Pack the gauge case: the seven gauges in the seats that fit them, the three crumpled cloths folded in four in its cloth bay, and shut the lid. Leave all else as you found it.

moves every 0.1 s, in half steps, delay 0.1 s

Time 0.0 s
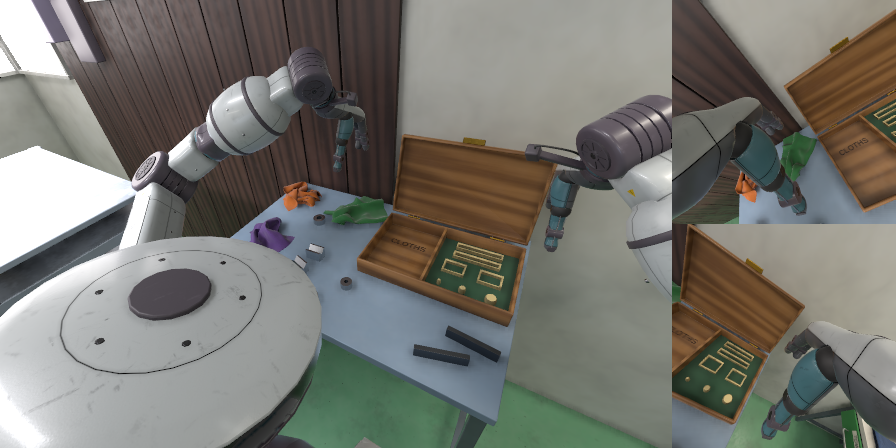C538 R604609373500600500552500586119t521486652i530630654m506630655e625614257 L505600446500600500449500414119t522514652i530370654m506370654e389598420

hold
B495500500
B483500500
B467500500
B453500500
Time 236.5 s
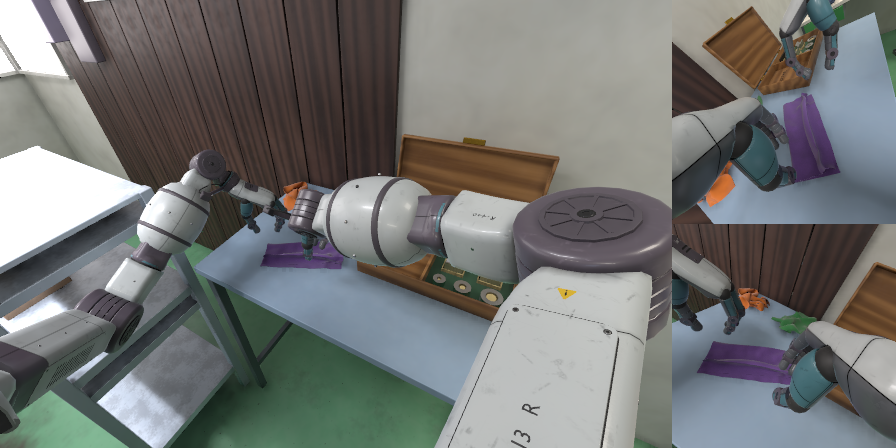C538 R475651408474596509534501594034t521531653i530585654m506585654e560565299 L436658442500600501400500493044t521474653i530410655m506410654e362649355

R502508486503488510500 L513530474500528500500
R500510486503486510500 L509540481500520500500
R498510486503486510500 L504548487498510500500
R498508488503490508500 L503544495
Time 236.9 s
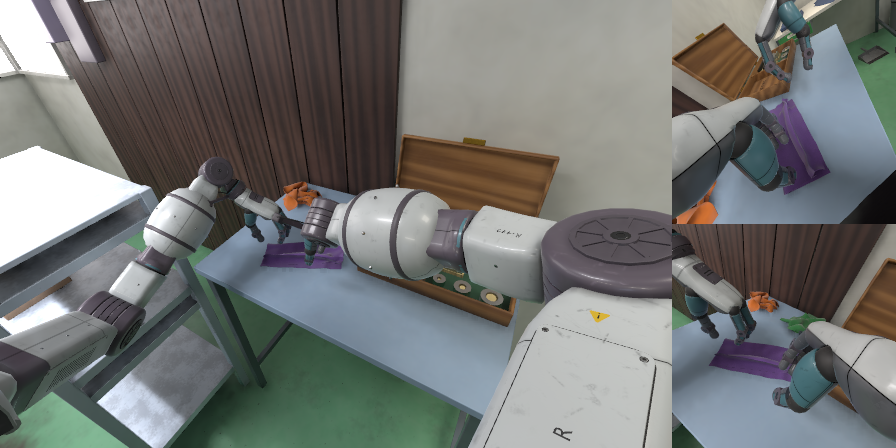C538 R475653406468594508526501596034t521531653i530585654m506585654e564567296 L438664437500600501400500510044t521474653i530410655m506410654e362650354

R501506492503492506500 L502534500
L500518500
hold
L500500500
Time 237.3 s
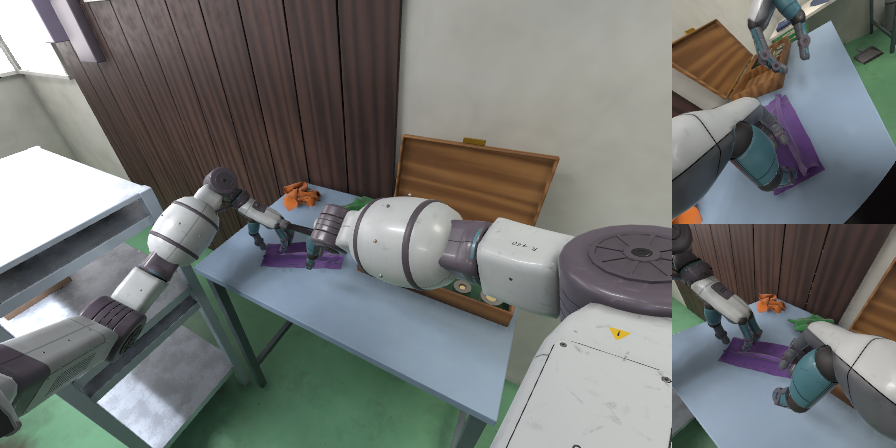C538 R475654404463593508520500598034t521531653i530585654m506585654e566570293 L439672436500600499401500511044t521474653i530410655m506410654e362652352

hold
L500502500
R500500500 L502504498
L501510496
L503516495
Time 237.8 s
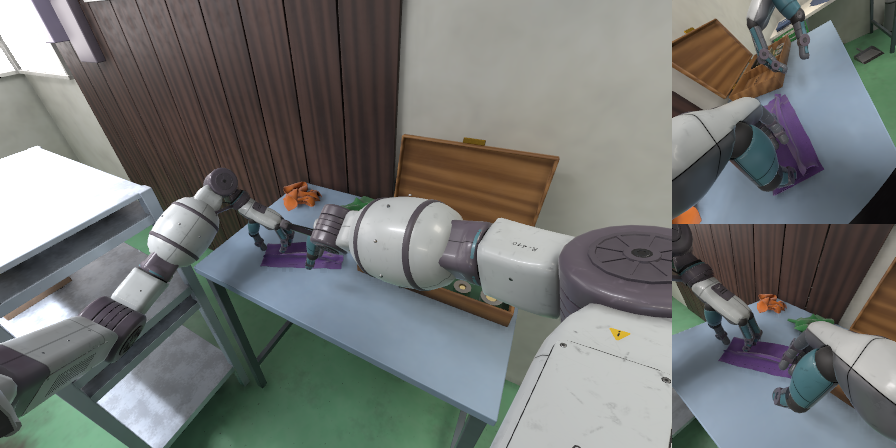C538 R475654404463593508520500598034t521531653i530585654m506585654e566570293 L439672436500600500401500511044t521474653i530410655m506410654e362652352

L505518493
L505516495502500500500
L503512495
L502508498
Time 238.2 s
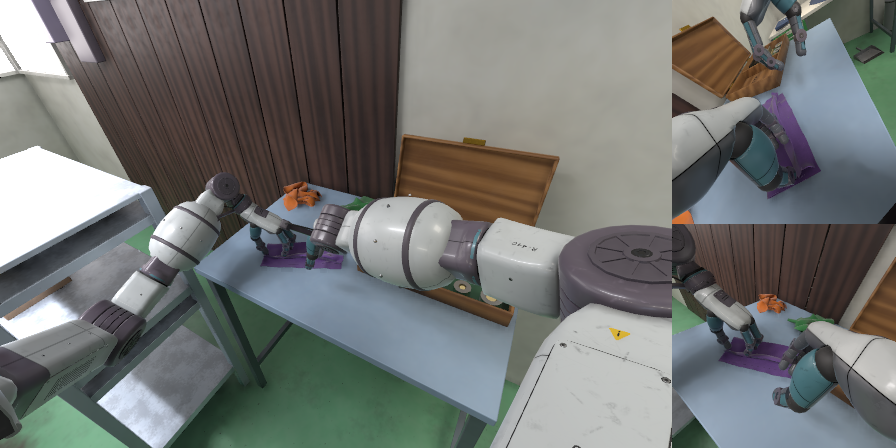C538 R475654404463593508520500598034t521531653i530585654m506585654e566570293 L440675435500600500401500511044t521474653i530410655m506410654e362654350

hold
hold
hold
L500502500
L500506500
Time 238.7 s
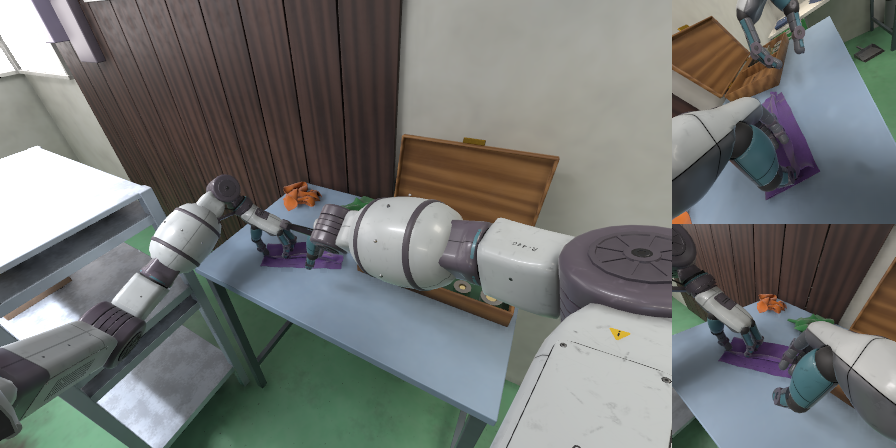C538 R475654404463593508520500598034t521531653i530585654m506585654e566570293 L440676435500600500401500511044t521474653i530410655m506410654e362654350

L500508500
L500508500
L500508500
L500510500
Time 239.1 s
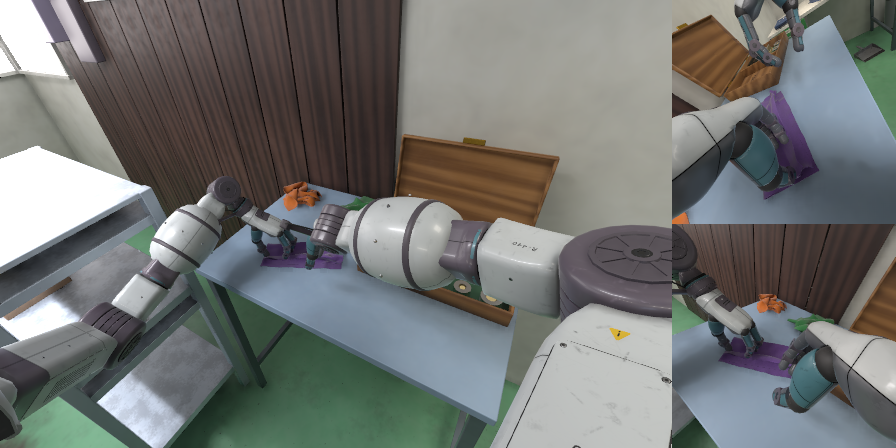C538 R475654404463593508520500598034t521531653i530585654m506585654e566570293 L440678435500600500401500511044t521474653i530410654m506410654e362654350

L500510500
L500510500
hold
Lt501500501
hold
Lt501496500i500503500m500503500
Lt501494500i500504500m500505500
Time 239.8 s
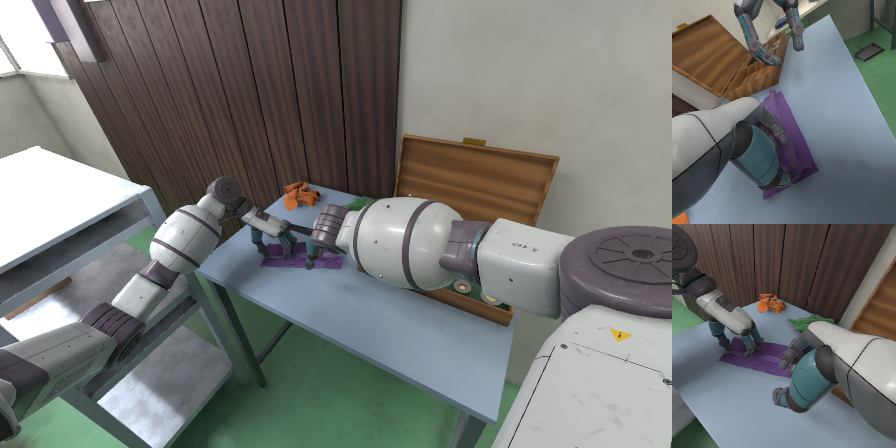C538 R475654403463593508520500598034t521531653i530585654m506585654e566570293 L440678435500600501401500511044t521474653i530410654m506410654e362654350

Li500505500
L500508500i500505500m500505500
Lt500495500i500505500m500505500
Lt500495500i500505500m500505500
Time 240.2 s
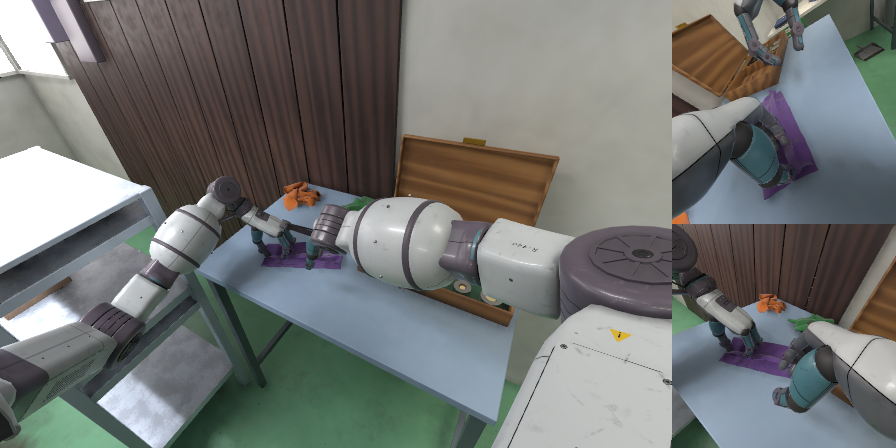C538 R475654403463593508520500598034t521531653i530585654m506585654e566570293 L440678435500600501401500511034t521470653i530415655m506416654e362654350

L500510500t500495500i500505500m500505500
Lt500495500i500505500m500505500
Lt500495500i500505500m500505500
Lt501494500i500506500m500505500
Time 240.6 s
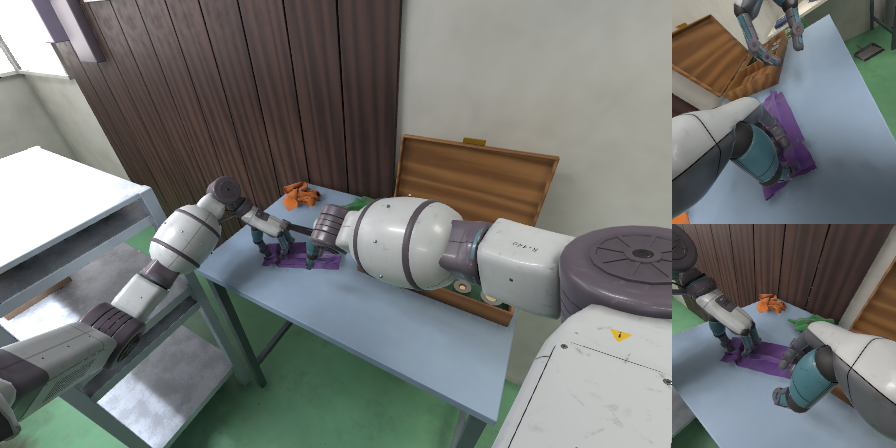C538 R475654403463593508520500598034t521531653i530585654m506585654e566570293 L440677435500600501401500511025t521466654i530419655m506422654e362654350

Lt501494500i500506500m500505500
Lt501494500i500506500m500505500
Lt500494500i500506500m500505500
Lt500493500i500507500m500505500
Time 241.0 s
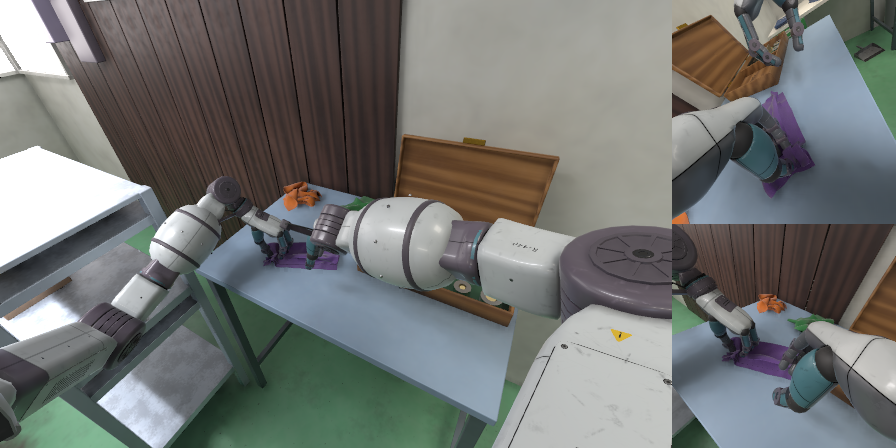C538 R475654403463593508520500598034t521531653i530585654m506585654e566570293 L440677435500600501401500511012t521460654i530426655m506429655e362655349

L500510500t500493500i500507500m500505500
Lt500492499i500508499m500506500
Lt501496499i500502499m500506500
Lm500507499
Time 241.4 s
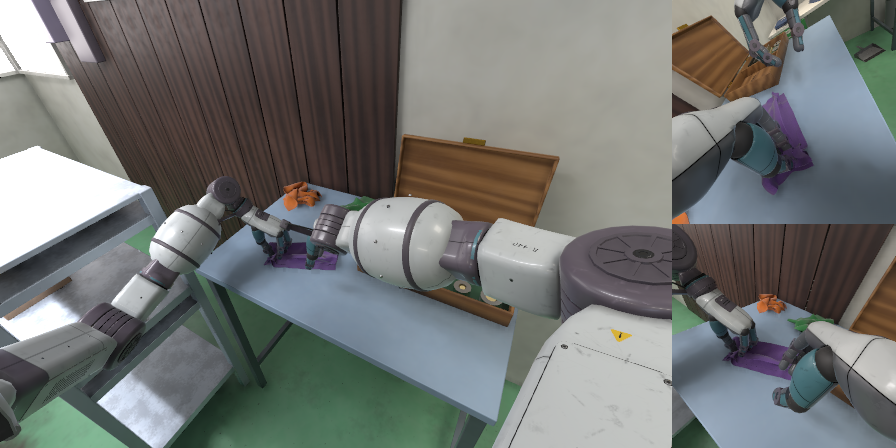C538 R475654403463593508520500598034t521531653i530585654m506585654e566570293 L440677435500600501401500511004t521456655i530431656m506433655e362655349

L498510502t502483495i499512496m501505497
Lt503470489i499521492m501508495
Lt505461483i499527488m501510493
L500508500
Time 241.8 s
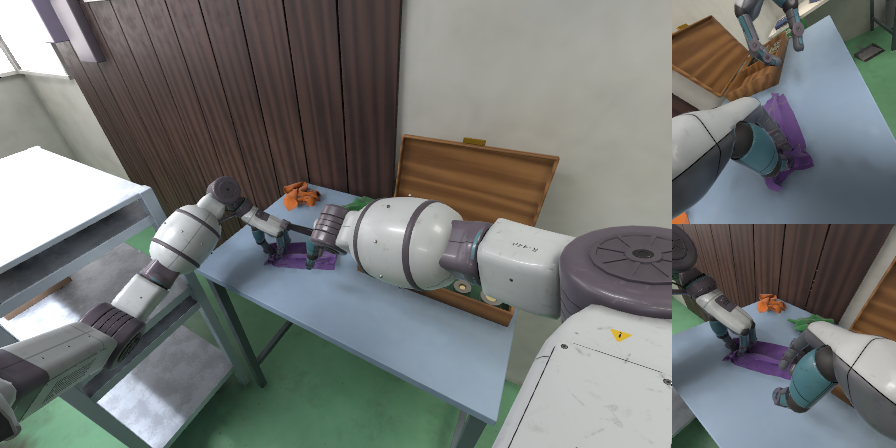C538 R475654403463593508520500598034t521531653i530585654m506585654e566570293 L440677435500600500401500511000t521454654i530433655m506437654e362655350

hold
L500510500t505463483
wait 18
L500502502
L502500502
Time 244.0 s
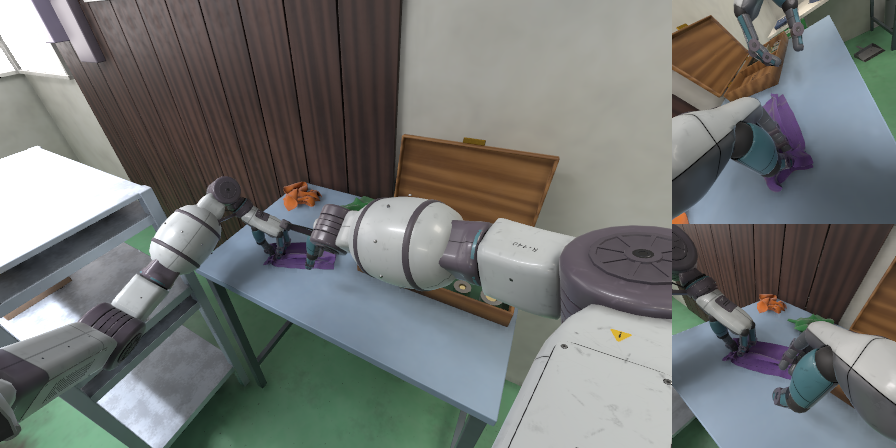C538 R475654403463593508520500598034t521531653i530585654m506585654e566570293 L440677435500600500401500511000t521453654i529433655m506438653e362654350

L502492502
L504484499
L504478499
L504478499
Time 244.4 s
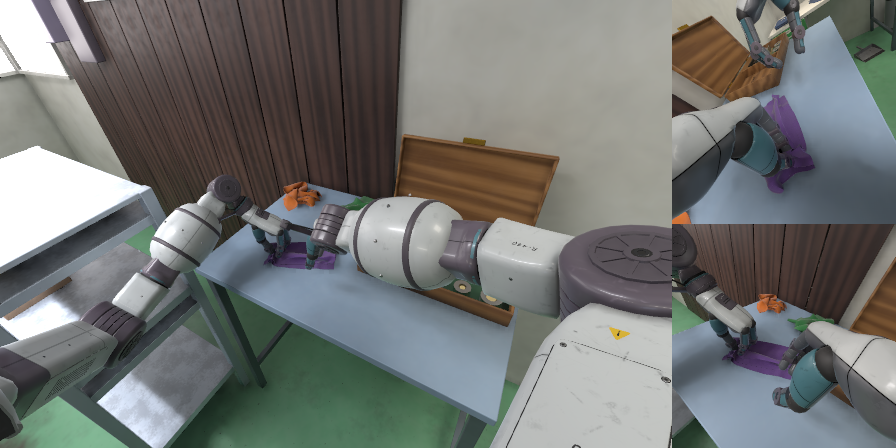C538 R475654404463593508520500598034t521531653i530585654m506585654e566569293 L441675435500600500401500511000t521453654i529433655m506439653e363654350

L504478499
L504478499
L504482499
L502486500
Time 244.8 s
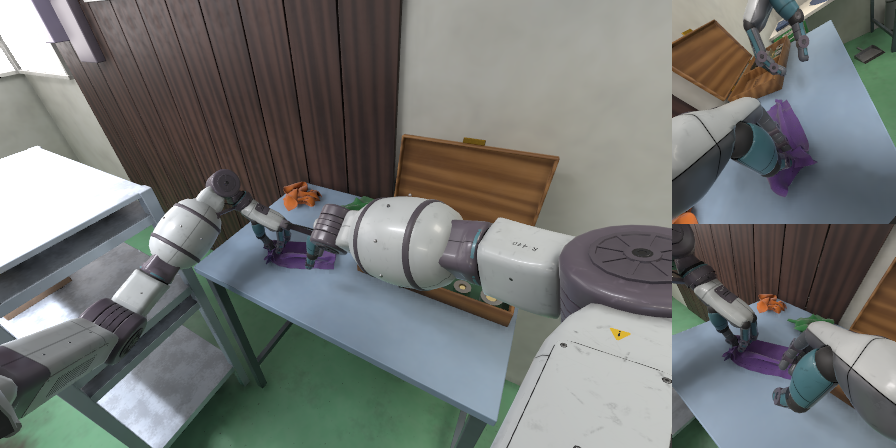C538 R475654404463593508520500598034t521531653i530585654m506585654e566569293 L441671435500600501401500511000t521453654i529433655m506439653e363652352

hold
L500498500
hold
hold
R507498495 L508494499
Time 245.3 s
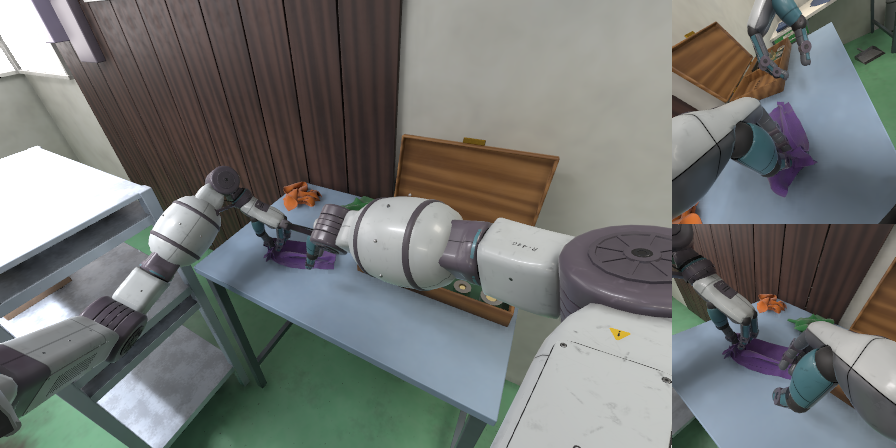C538 R475654404463593508520500598034t521531653i530585654m506585654e566570293 L441669435500600500401500511000t521453654i529433655m506439653e363652352

R518496487 L516486498500498500500
R531494479500498500500 L526474496500496500500
R541492472 L534468495500494500500
R544490470500498502500 L538464497500494500500
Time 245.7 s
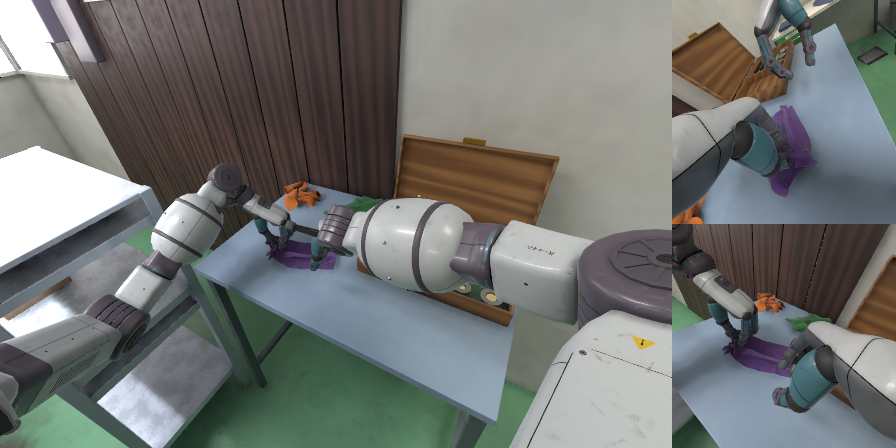C538 R480653400463593507519500598034t521531653i530585654m506585654e571568288 L446665434500600500400500508000t521453654i529433655m506439653e366651354

R546490469 L538464495500494500500
R544492472500498500500e529482462 L538464495500494500500
R543492472 L538464497500494500500
R543492472498498500500 L536466497498494500500
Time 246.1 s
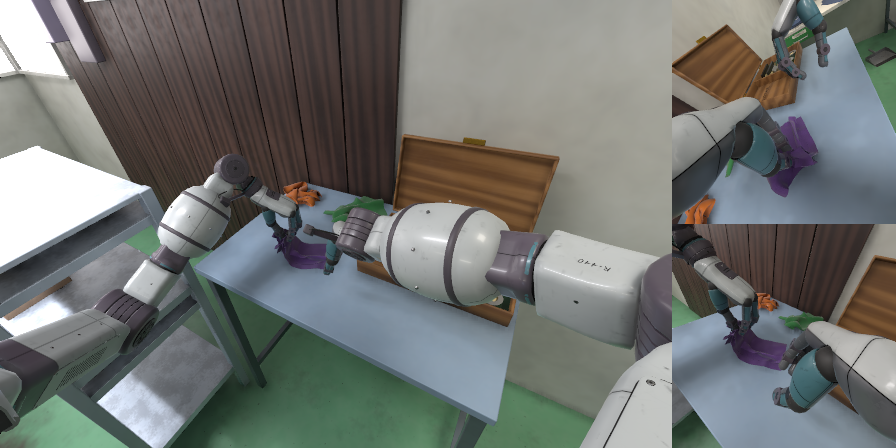C538 R489651394463593508518499598034t521531653i530585654m506585654e577566280 L454657433500600500400500504000t521453654i529433655m506439653e371650356

R543492472498498500500 L536466497498494500500
R543490472500496500500 L538464497500492500500
R544492470 L538464495
R544492470 L538464495500494498500
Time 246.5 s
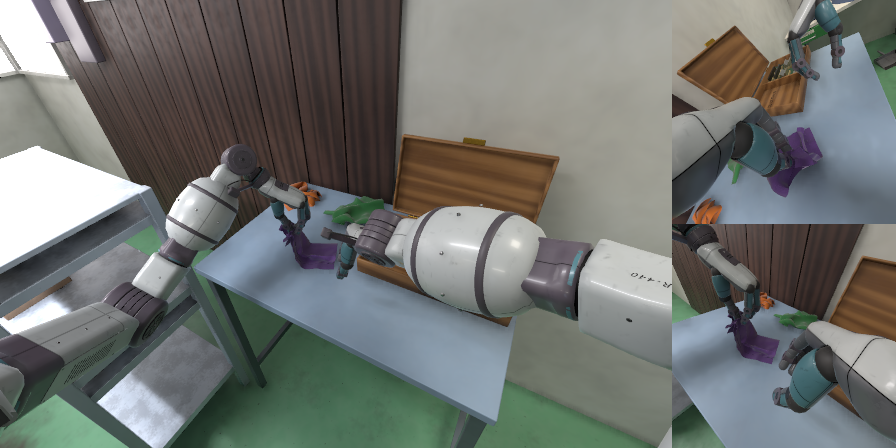C538 R497649389463593507517499599034t521531653i530585654m506585654e581564274 L461651433500600500400500499000t521453654i529433655m506439653e375648358

R542490470498498500500e521482461 L536464495500494498500
R543490472e519478461 L536464495500492500500
R545488474500498500500e520480457 L534462495502490500500
R544490470e518484457 L534460495504486497500
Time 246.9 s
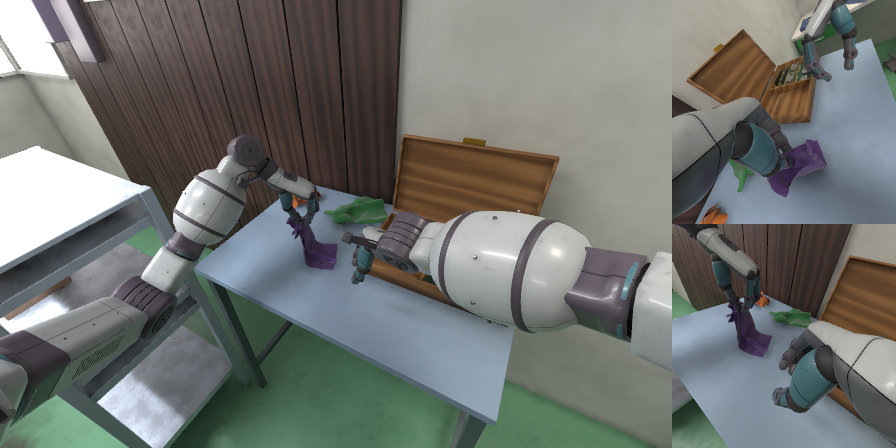C538 R506647383463593506516500599034t521531653i530585654m506585654e586561265 L468643432500600500400500495000t521453654i529433655m506439653e380646361

R544492470500498500500 L532462496503484495500
R543490472500498500500 L532458496503482495500
R542494470498498500500 L530460496503482495500
R544492472498498500500 L530460496505482495500
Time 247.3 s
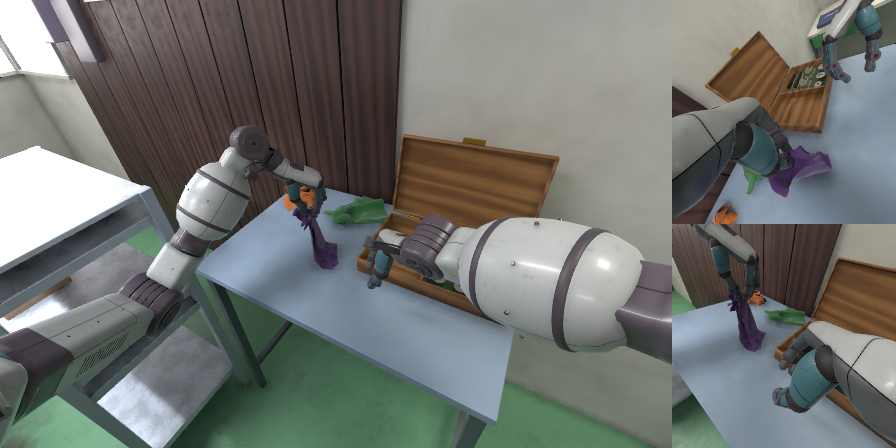C538 R515645377463593506515499599034t521531653i530585654m506585654e590559256 L475635431502600502402503483000t520453653i529433655m506439653e385644362

R544490472 L529460494505482495500e525500503
R543490472500496500500 L529460494505480495500e527498502
R542492470 L531460494505480495500e527496504
R544490472 L530458496505482495500e525492507
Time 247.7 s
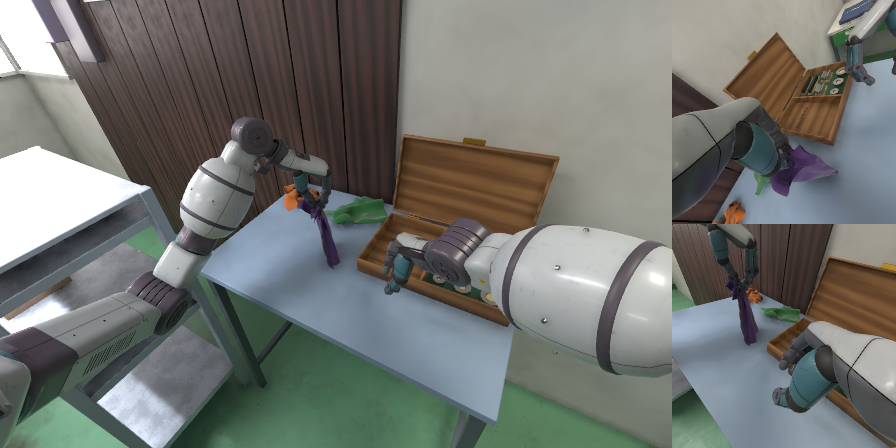C538 R524643371463593505513500599034t521531653i530585654m506585654e594557246 L481627430505600506405507470000t520453653i529433655m506439653e389644362

R544494472e510492458 L530460496504482497500
R545494474500498500500 L529460494503482495500
R545494474500496500500 L531464492505480495500
R547500473498496500500 L531474490503480495500
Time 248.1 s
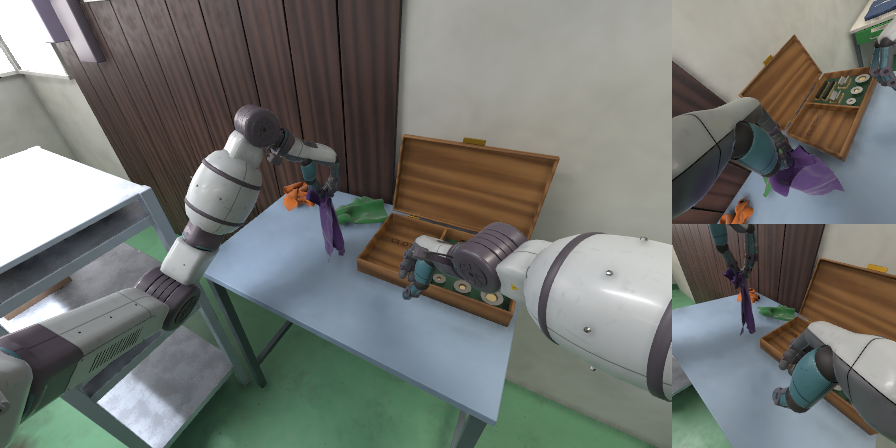C538 R533642365463593505512499599034t521531653i530585654m506585654e596556237 L488618429507599509410510458000t520453653i529434655m506439653e395642364

R547498475498496500500 L533474489503480495500
R547500475500496500500e509508460 L533480487501478496500
R547502475e508510458 L532484485501476496500
R547500475500496500500e507514463 L532486483501476496500
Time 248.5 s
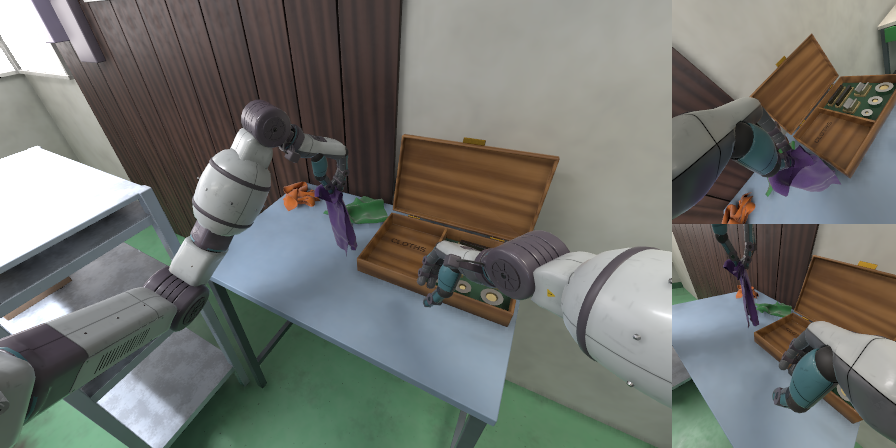C538 R544642359463593504509499600034t521531653i530585654m506585654e598558226 L495613427509599513419514443000t520453653i529434655m506439653e402642363

R547498475e507514461 L534488483501478496500
R547500475500496500500e505514465 L534490483501478494500
R547502473e505514463 L534490483501478494500
R547502473498496500500e505518463 L534490483499476496500
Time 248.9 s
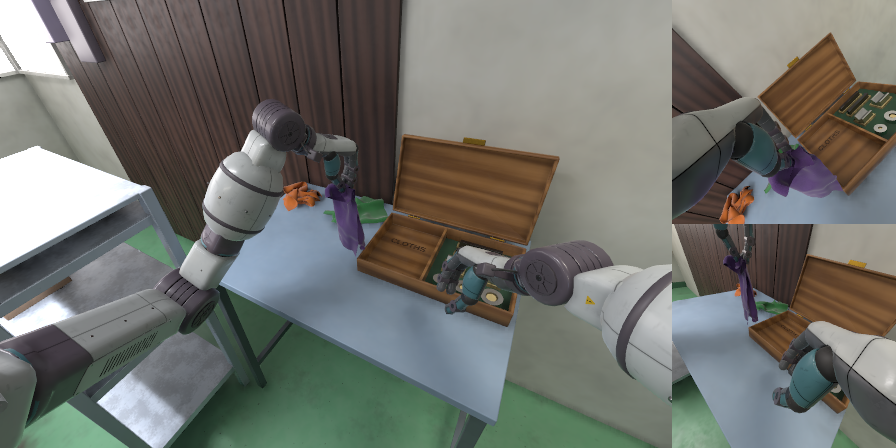C538 R553642354463593503506499600034t521531653i530585654m506585654e599561220 L501611424510598514429517432000t520453653i529434655m506439653e406643362

R547500475e503516467 L534488483499476496500
R547500475500496500500e503516465 L534486481501478496500
R545502476e502516471 L532490483501478496500
R538500481500498500500 L526490486501482496500
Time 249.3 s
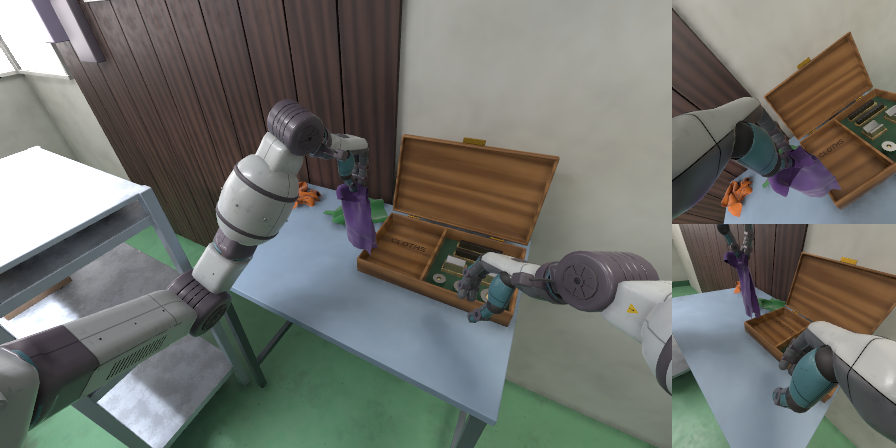C538 R562642349463593502504500600034t521531653i530585654m506585654e600564213 L508609421511598516441520421000t520453653i529434655m506439653e414643360

R528498486500498500500 L519492489502486498500
R513500492 L509498495
hold
hold
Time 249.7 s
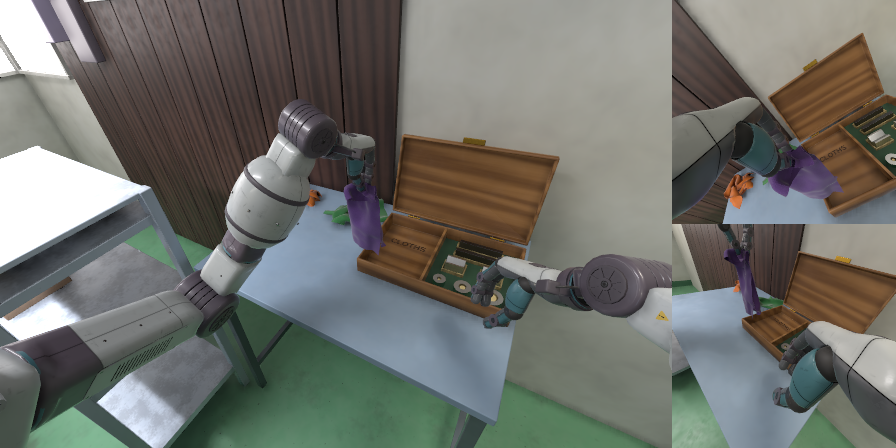C538 R567642346463593501503500600034t521531653i530585654m506585654e600566209 L512607419511598518448521417000t520453653i529434655m506439653e419643359

hold
hold
hold
hold
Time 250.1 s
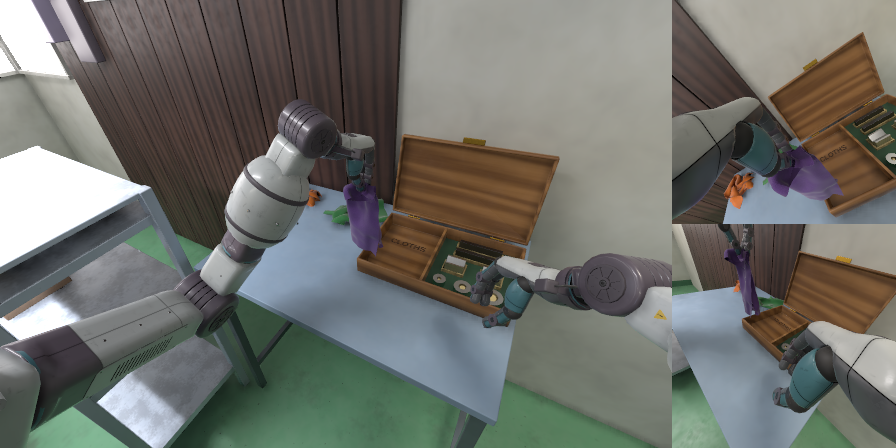C538 R567642346463593501503500600034t521531653i530585654m506585654e600566209 L511608419511598518448521417000t520453653i529434655m506439653e419643359

hold
hold
hold
hold
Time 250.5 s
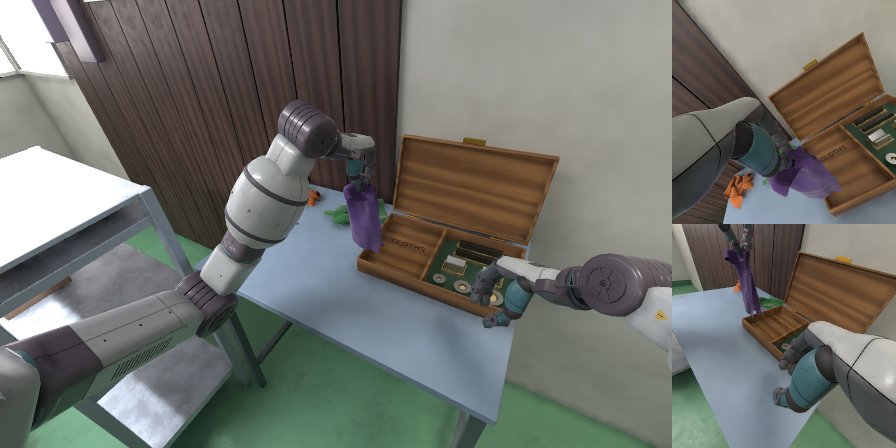C538 R567642346463593501503500600034t521531653i530585654m506585654e600566209 L511608419511598518448521417000t520453653i529434655m506439653e419643359

hold
hold
hold
hold
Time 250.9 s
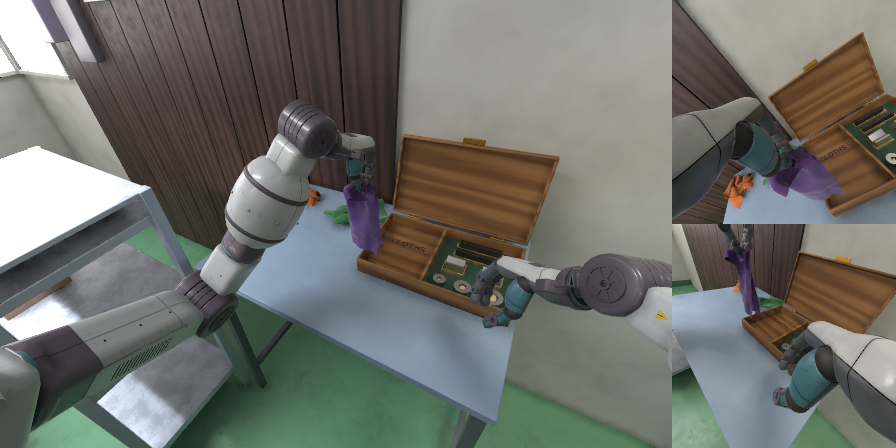C538 R567642346463593501503500600034t521531653i530585654m506585654e600566209 L511608419511598518448521417000t520453653i529434655m506439653e419643359

hold
hold
hold
hold
hold
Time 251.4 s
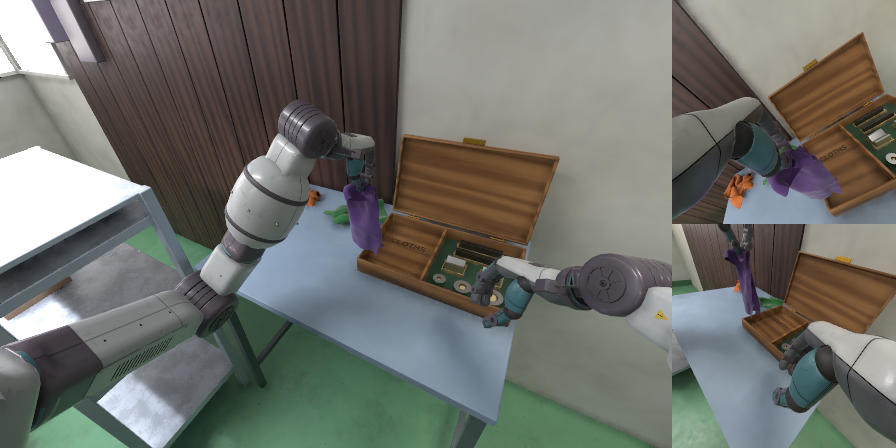C538 R567642346463593501503500600034t521531653i530585654m506585654e600566209 L511608419511598518448521417000t520453653i529434655m506439653e419643359

hold
L508500497
L517502494
L529504488
L536504485e511488505
L542504482e502478514
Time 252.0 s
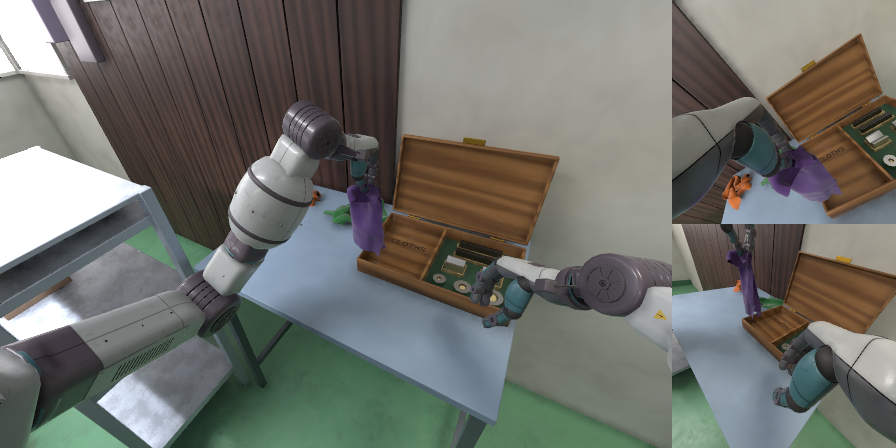C538 R567642346463593501503500600034t521531653i530585654m506585654e600566209 L515608417511598518448521417000t520453653i529434655m506439653e421642359

L540504484e506480511
L538506483e516490502
L538508483e511488505
L534512485e498482512
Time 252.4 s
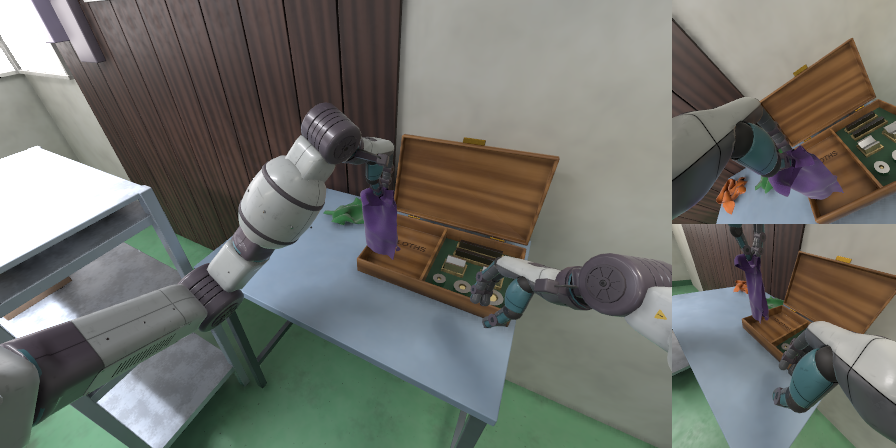C538 R567642346463593501503500600034t521531653i530585654m506585654e600566209 L524609414511598518448521417000t520453653i529434655m506439653e423638361

L527516490e497490508
L518526496498500498500e499506496
L512534498
L506538503
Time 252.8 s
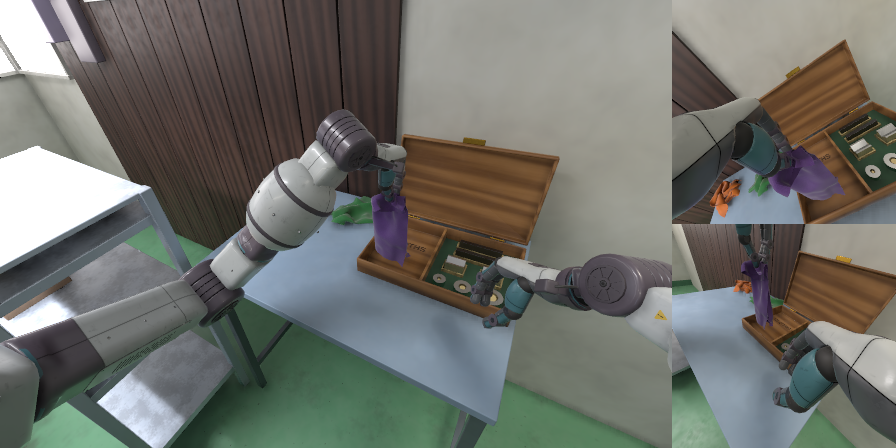C538 R567642346463593501503500600034t521531653i530585654m506585654e600566209 L529613412511598518448521417000t520453653i529434655m506439653e423637362

L505542503
L503540508
L506538513
L511530519502500500500
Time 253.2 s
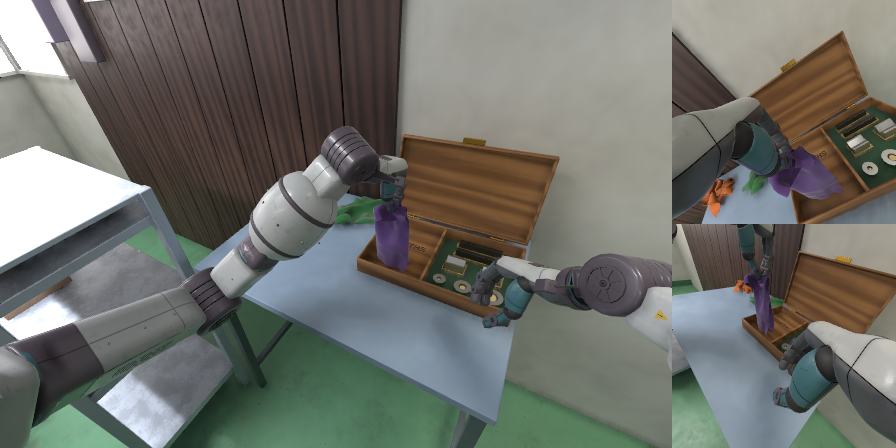C538 R567642346463593501503500600034t521531653i530585654m506585654e600566209 L530621413511598517448520417000t520453653i529434655m506439653e421642359

L515526524
L518524528502500498500
L520524529
L520522529502500498500
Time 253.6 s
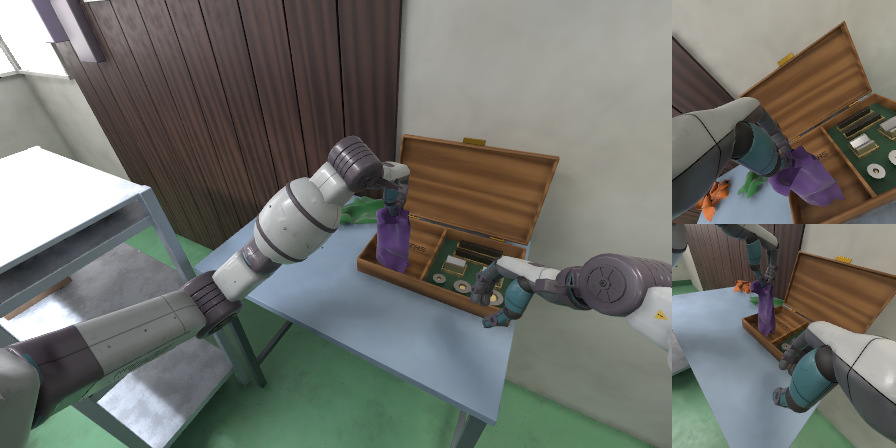C538 R567642346463593501503500600034t521531653i530585654m506585654e600566209 L533627418512598518448521417000t520453653i529434655m506439653e422643358

L521520531
L519520532504500497500
L519520532
L521522531e506492503
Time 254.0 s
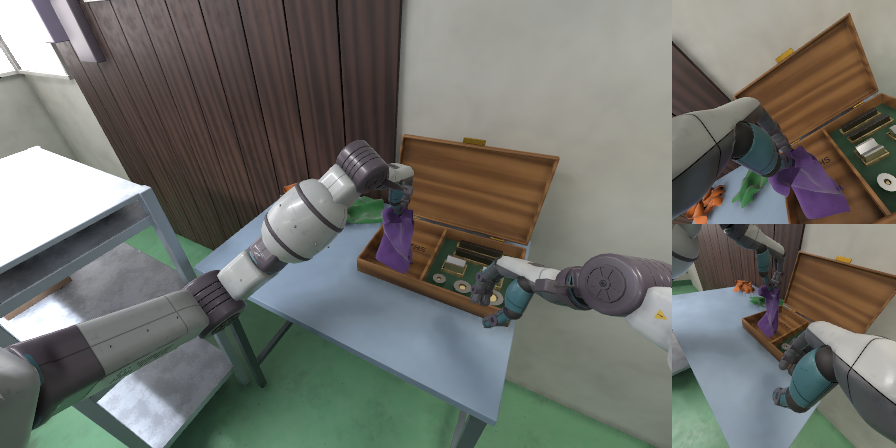C538 R567642346463593501503500600034t521531653i530585654m506585654e600566209 L537632425512597519448523417000t520453653i529434655m506439653e424642358

L521522531e507490505
L518522530504498497500e498484512
L518526528e490480518
L516526530e496482515
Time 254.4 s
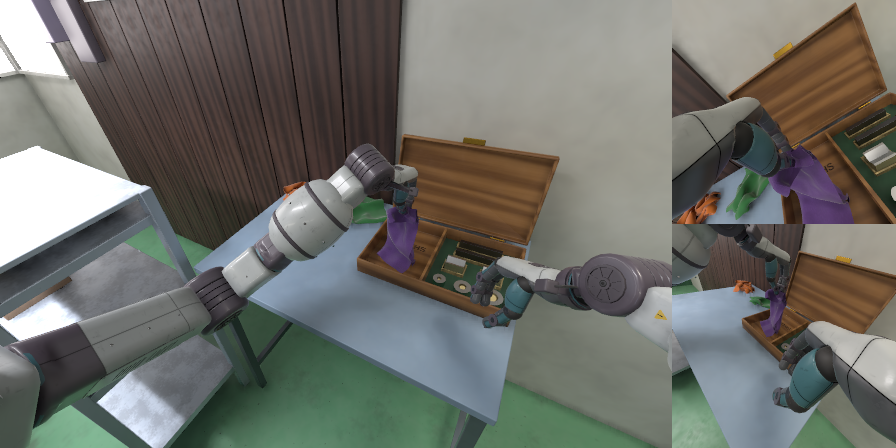C538 R567642346463593501503500600034t521531653i530585654m506585654e600566209 L541637431513597520449524417000t520453653i529434655m506439653e424638360

L516526528
L518528528
L518526528502500498500
L518528528
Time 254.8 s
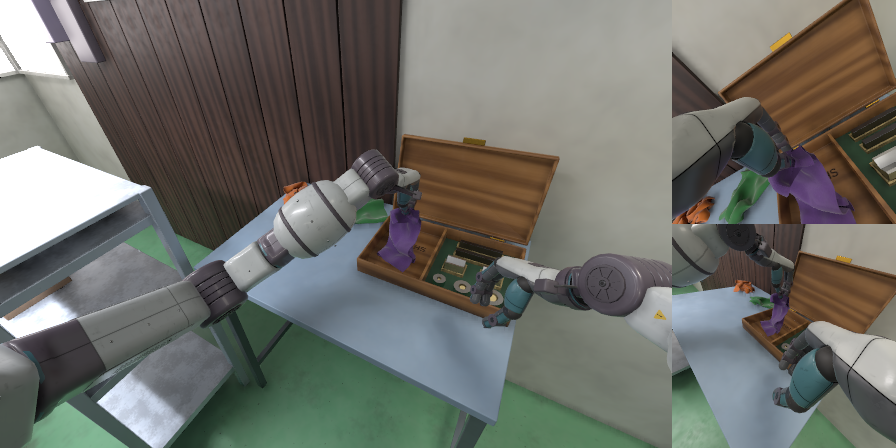C538 R567642346463593501503500600034t521531653i530585654m506585654e600566209 L544641437513597520449524417000t520453653i529434655m506439653e426637361

L516528528504500497500
L518528528
L518528526
L518526526
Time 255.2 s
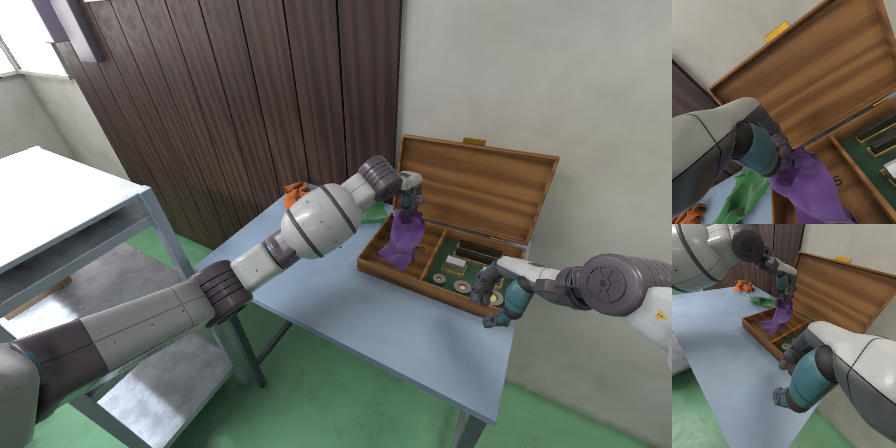C538 R567642346463593501503500600034t521531653i530585654m506585654e600566209 L548648443514597522449526418000t520453653i529434655m506439653e430636360

L518526528
L516528528504500499500
L516528526
L515522520
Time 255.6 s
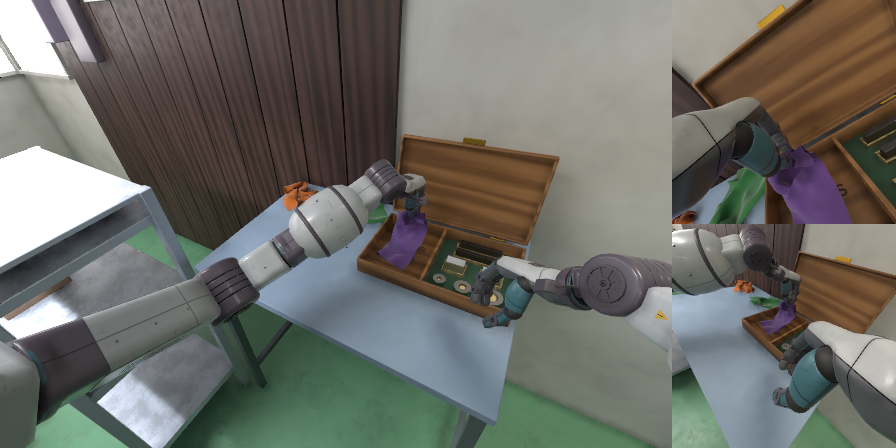C538 R567642346463593501503500600034t521531653i530585654m506585654e600566209 L552654449514596523449526418000t520453653i529434655m506439653e434634359

L512514516
L505508509
hold
R500500500
